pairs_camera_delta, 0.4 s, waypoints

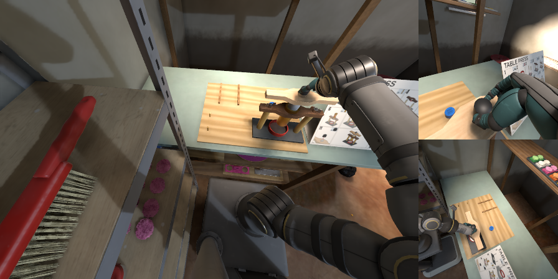R 337 -174 485, -20 -2 98, 93 -32 18, 16, tips 13 19 105, 13 58 106, 6 38 55. Base. Camera 1393, 0 -51 -86

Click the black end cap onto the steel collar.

position x=+0 y=+0 z=+0 rotation rx=+0.3 ry=-0.3 rz=+0.5 grip=+4 thumb thumb_x=+0 thumb_y=-4 thumb_z=+0 index index_x=+0 index_y=+3 index_z=+0 middle middle_x=+0 middle_y=+0 middle_z=+0 | base forward=+0 left=+0 turn_left=+0.0
